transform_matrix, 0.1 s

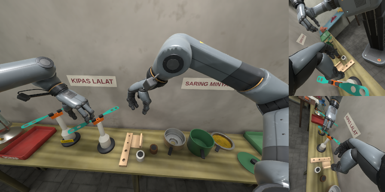R 428 -84 467, -1 0 -100, 83 56 -1, 33, tips 17 22 123, 26 72 124, 6 72 124, -13 40 66. L 536 169 381, 1 -5 -100, 45 89 -4, 60, tips 16 -8 123, 27 -84 125, 6 -85 124, -13 -40 67. Base. Camera 137 -24 696, 83 -23 -51, -26 -96 0
right matrix: -0.562 0.827 -0.005 0.428 0.827 0.562 -0.002 -0.084 0.002 -0.005 -1.000 0.467; gripper: 0.033; thumb: 0.017 0.022 0.123; index: 0.026 0.072 0.124; middle: 0.006 0.072 0.124; ring: -0.013 0.040 0.066
left matrix: -0.893 0.450 0.010 0.536 0.449 0.892 -0.053 0.169 -0.033 -0.043 -0.999 0.381; gripper: 0.060; thumb: 0.016 -0.008 0.123; index: 0.027 -0.084 0.125; middle: 0.006 -0.085 0.124; ring: -0.013 -0.040 0.067
base: 0.000 0.000 0.000

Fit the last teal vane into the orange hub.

done
